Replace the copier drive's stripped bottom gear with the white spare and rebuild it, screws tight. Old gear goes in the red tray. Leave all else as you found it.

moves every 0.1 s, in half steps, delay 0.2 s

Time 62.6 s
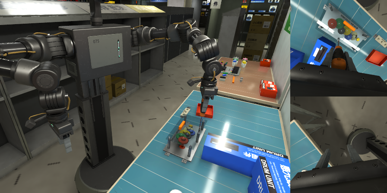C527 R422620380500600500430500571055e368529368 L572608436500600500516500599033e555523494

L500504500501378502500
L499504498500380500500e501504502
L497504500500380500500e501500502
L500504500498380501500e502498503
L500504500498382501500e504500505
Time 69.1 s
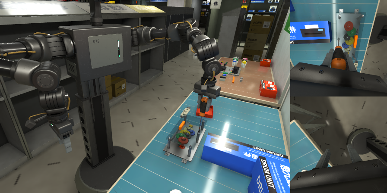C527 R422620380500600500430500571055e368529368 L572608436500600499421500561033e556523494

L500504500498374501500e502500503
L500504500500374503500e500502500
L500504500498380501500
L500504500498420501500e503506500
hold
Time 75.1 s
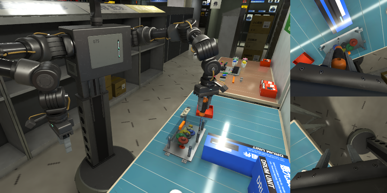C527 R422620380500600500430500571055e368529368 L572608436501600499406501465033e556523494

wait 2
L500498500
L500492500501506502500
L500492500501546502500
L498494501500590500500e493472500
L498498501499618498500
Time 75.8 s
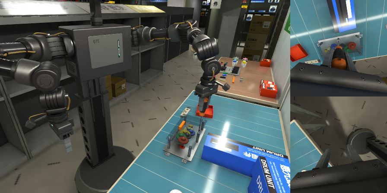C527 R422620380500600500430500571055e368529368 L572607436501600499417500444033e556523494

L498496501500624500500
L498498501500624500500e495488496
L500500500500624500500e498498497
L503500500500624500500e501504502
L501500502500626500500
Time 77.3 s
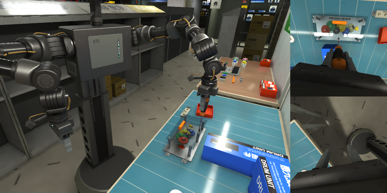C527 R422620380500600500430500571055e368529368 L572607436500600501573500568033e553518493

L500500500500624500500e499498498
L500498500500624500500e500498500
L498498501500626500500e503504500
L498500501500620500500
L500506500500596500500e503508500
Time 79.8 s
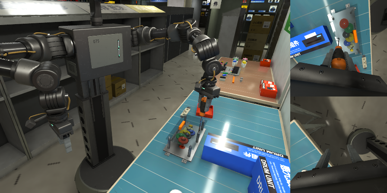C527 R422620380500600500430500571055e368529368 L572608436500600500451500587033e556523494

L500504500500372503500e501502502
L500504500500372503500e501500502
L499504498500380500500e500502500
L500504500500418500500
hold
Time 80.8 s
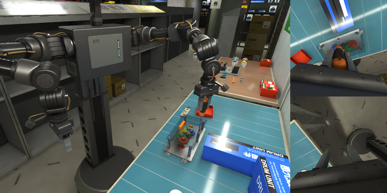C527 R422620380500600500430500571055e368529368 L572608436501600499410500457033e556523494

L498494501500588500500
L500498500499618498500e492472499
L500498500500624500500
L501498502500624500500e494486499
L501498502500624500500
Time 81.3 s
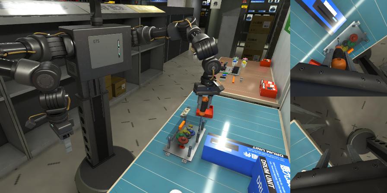C527 R422620380500600500430500571055e368529368 L572607436500600499400500503033e555519494

L501500502500624500500e501502502
L501498502500626500500e500504497
L500500500500626500500
L501500502500624500500e498498497
L498500501500624500500e499502498
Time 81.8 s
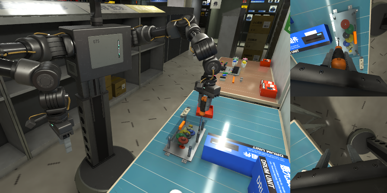C527 R422620380500600500430500571055e368529368 L572607436500600500444500583033e554518494

L500498500500624500500e502508499
L500498500500626500500
L501500502500626500500e498498497
L500500500500624500500e499500498
L499500498500626500500e499502498
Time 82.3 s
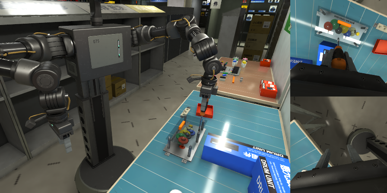C527 R422620380500600500430500571055e368529368 L572606436500600501552500585033e553518493

L500498500500626500500e499500498
L500500500500624500500e500502500
L500498500500624500500e500500500
L500500500500626500500e500498500
L500498500500626500500e501498502
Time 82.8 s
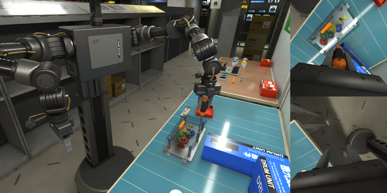C527 R422620380500600500430500571055e368529368 L572607436500600501600500497033e553518493

L500500500500620500500
L500506500501594502500
L500510500501558502500
L500508500500486500500
L498504501500422500500
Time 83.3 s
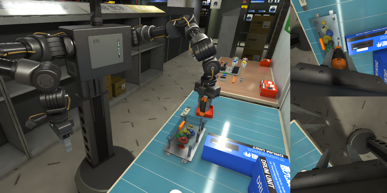C527 R422620380500600500430500571055e368529368 L572607436501600501553500415033e553516493

L501504502500384500500
L501504502498374501500
L501504502498372501500
L500504503500370500500e507518502
L500504503500372500500e503508500
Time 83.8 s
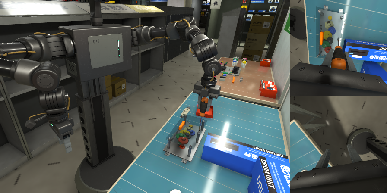C527 R422620380500600500430500571055e368529368 L572608436501600501589500454033e554520492

L498504501500372500500e502502503
L498504501501372502500e501504502
L500504500501372502500e500504500
L498504501501372502500
L498504501500372500500e504502505
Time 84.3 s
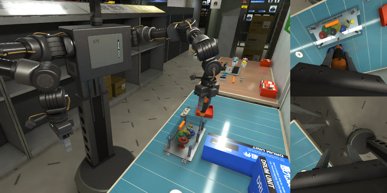C527 R422620380500600500430500571055e368529368 L572607436500600500584500555033e555522493

L498504501500372500500e504502505
L498504501498372501500e504498505
L498504501501374502500e502504503
L500504500500374503500e502500503
L500504500500374503500e501498502
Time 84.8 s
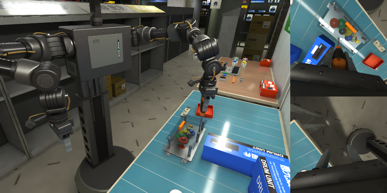C527 R422620380500600500430500571055e368529368 L572607436500600500505500600033e555523494

L498504501501372502500
L497504500500372500500e503508500
L498504501500374500500e501500502
L500504500498372501500e501498502
L500504500500380503500e500500500
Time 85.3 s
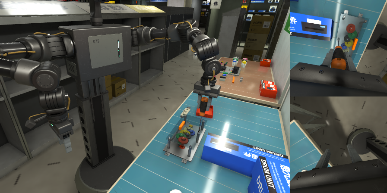C527 R422620380500600500430500571055e368529368 L572607436500600499416500554033e556523494

L500504500500418503500
hold
hold
hold
L498498501
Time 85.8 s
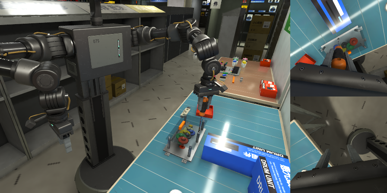C527 R422620380500600500430500571055e368529368 L572607436501600499405500470033e556522494

L498492501500506500500
L498492501501546502500
L498494501501590502500
L500496500500616500500
L500498500499622498500
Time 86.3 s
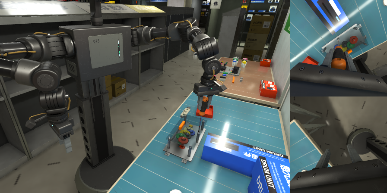C527 R423620380500600500430500571055e368529368 L572607436500600500401500488033e556521494

L501500502500624500500
L501500502500626500500e497494500
L501498502500626500500
L500498500498626501500e501502502
L501498502500624500500e499500498
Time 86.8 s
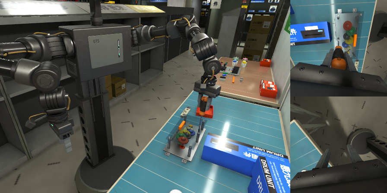C527 R422620380500600500430500571055e368529368 L572606436499600500439500579033e554517493

L501500502500622500500e499502498
L500500500500626500500e496500495
L500500500500626500500e499504498
L500498500500626500500e500502500
L500500500500624500500e499500498
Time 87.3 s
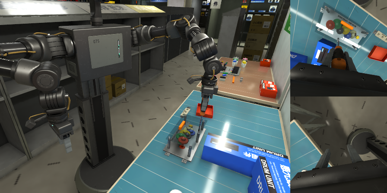C527 R422620380500600500430500571055e368529368 L572606436499600501538500593033e553517493

L500500500500624500500e499500498
L500500500500624500500e499500498
L500498500500626500500e500500500
L500498500500624500500e500500500
L500500500500624500500e500500500
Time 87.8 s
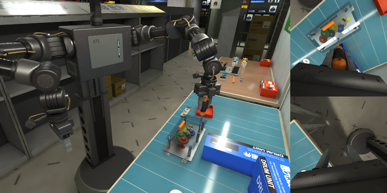C527 R422620380500600500430500571055e368529368 L572606436500600501599500514033e553518493

L500500500500626500500e500498500
L500498500500626500500e501498502
L499500498500620500500
L500506500501594502500
L500510500500558500500
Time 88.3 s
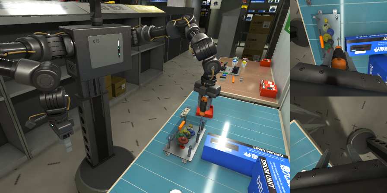C527 R422620380500600500430500571055e368529368 L572606436501600500562500421033e553517493

L500508500500490500500
L500504500500430500500
L500504500498394501500
L501504502498384501500
L501504502498384501500
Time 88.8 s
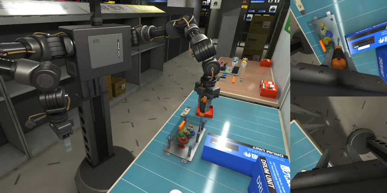C527 R422620380500600500430500571055e368529368 L572607436501600501558500418033e553517492

L501504502498384501500
L501504502500384500500e504512502
L500504500500382500500e501502502
L498504501500382500500
L498504501500382500500e502502503
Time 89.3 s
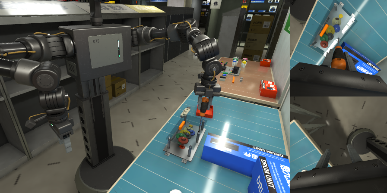C527 R422620380500600500430500571055e368529368 L572607436500600501599500490033e555523493

L501504502500382503500e502502503
L501504502500382503500e501500502
L498504501500384500500e502500503
L498504501500382500500e502498503
L498504501501384502500
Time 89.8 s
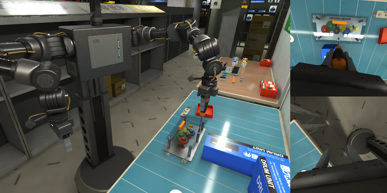C527 R422620380500600500430500571055e368529368 L573607436499600500557500582033e555522493

L498504501501382502500e501502502
L498504501501382502500e500500500
L498504501500384500500
L498504501500382500500e503504500
L500504500501382502500
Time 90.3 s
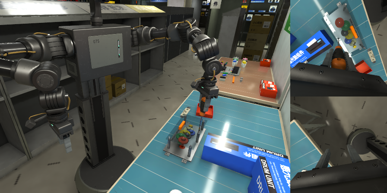C527 R422620380500600500430500571055e368529368 L572607436500600500466500594033e555522494

L500504500500382503500e500498500
L500504500500390503500e500494503
L498504501500426500500
hold
hold
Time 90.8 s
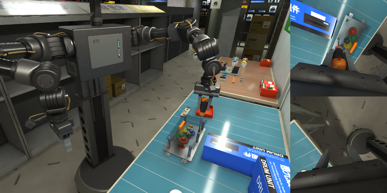C527 R422620380500600500430500571055e368529368 L572607436500600499404500528033e556522494

hold
L500496500
L500490500501506502500
L500486500501542502500
L498490501500584500500
L500492503499612498500
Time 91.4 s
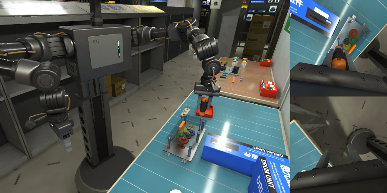C527 R423620380500600500430500571055e368529368 L572607436500600499403500523033e555521494

L500494503500618500500
L501494502500618500500e493484498
L502496499500618500500e496494498
L502494499500618500500e498496501
L501494502500618500500e499498498
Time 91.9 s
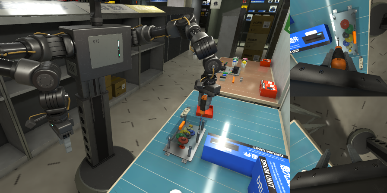C527 R422620380500600500430500571055e368529368 L572605436499600500452500588033e553516494

L501494502500618500500
L501496502500620500500e499500498
L500496500500620500500e499502498
L500496500500618500500
L502494499500616500500e496492498
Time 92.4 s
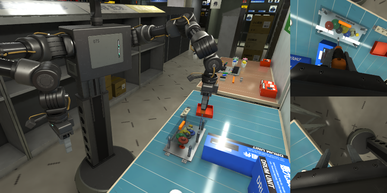C527 R422620380500600500430500571055e368529368 L572604436500600501547500588033e553515493

L500494500500618500500e499498498
L497496500500618500500e500500500
L498496501500618500500e498494501
L500494500500618500500e497492500
L500494500500620500500e500498500
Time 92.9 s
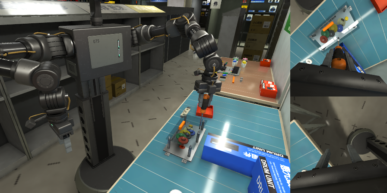C527 R422620380500600500430500571055e368529368 L572603436500600501600500509033e553515493

L499494498500620500500e500500500
L498494501501610502500
L498494511500578500500
L495494524500542500500
L490494553500526500500e534480555
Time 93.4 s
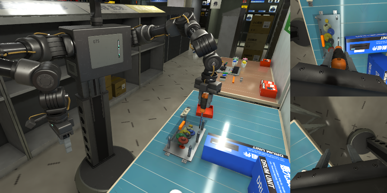C527 R422620380500600500430500571055e368529368 L572602436501600501563500422033e552514493

L483492578501528502500
L481492602498534501500
L478496614498540501500
L476496618501542502500
L475498614503540500500
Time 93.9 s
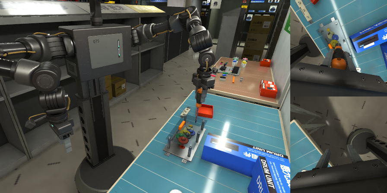C527 R422620380500600500430500571055e368529368 L569601450501600500535500406033e560508507

L479502596503534500500
L484506575501526502500e524510569
L492508546501516502500e518518544
L500510523500508500500
hold
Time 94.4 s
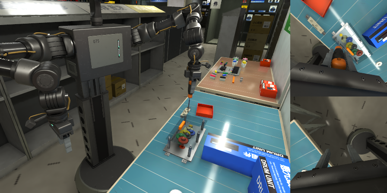C527 R422620380500600500430500571055e368529368 L564601474501600500505500400033e567504530

L500502500
hold
hold
hold
hold
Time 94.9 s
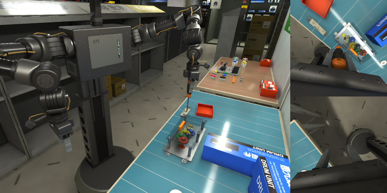C527 R422620380500600500430500571055e368529368 L564602477501600500501500400033e569506533

hold
hold
L500500500500470500500
L500502500500440500500
L501504502500422500500
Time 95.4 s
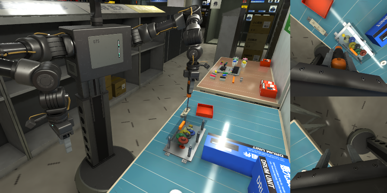C527 R422620380500600500430500571055e368529368 L564602477501600500502500400033e569506533

L501504502500426500500
L498504501500444500500
L497506500500462500500
L497508502500468500500
L497510502500464500500
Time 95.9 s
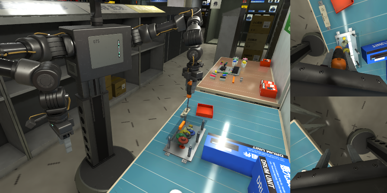C527 R423620380500600500430500571055e368529368 L564603477501600500554500416033e570509533

L497512502500462500500
L498514501500464500500
L498514501500476500500
L498516501500488500500
L499514498
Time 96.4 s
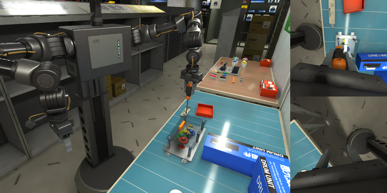C527 R422620380500600500430500571055e368529368 L564606478501600501576500436033e571512533

L500510500500492500500e499500496
L500504500500454500500
L501502502500410500500
L501502502500384500500
L501502502500378500500
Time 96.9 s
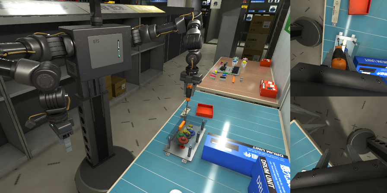C527 R422620380500600500430500571055e368529368 L564608478501600501584500446033e571513532

L501502502500376500500e505514504
L501502502500376500500
L500502503500376500500
L498502501500376500500e500498503
L500502500500378500500e497490500
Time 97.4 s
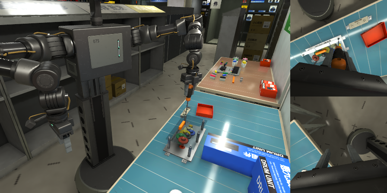C527 R422620380500600500430500571055e368529368 L564608478499600501586500551033e572517534

L500502500501378502500
L500502500500376500500
L498502501500376500500e502508503
L498502501500376500500e497492500
L500502500500376500500
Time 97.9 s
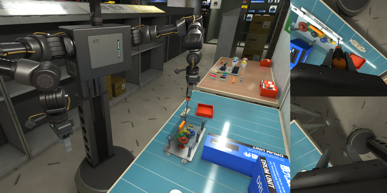C527 R422620380500600500430500571055e368529368 L563608478499600500501500600033e573518534

L500502500501376502500e501504502
L500502500501378502500
L500502500501376502500e499500496
L500502500500376500500e498492497
L498502501500376500500
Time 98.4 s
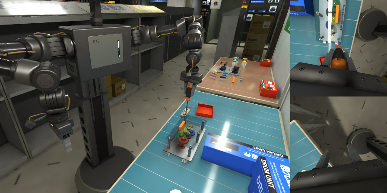C527 R422620380500600500430500571055e368529368 L563608478500600499415500552033e573518535

L500502500500378500500
L500502500500378500500e503510500
L500502500501384502500
L500504500500422500500
L500504500500466500500
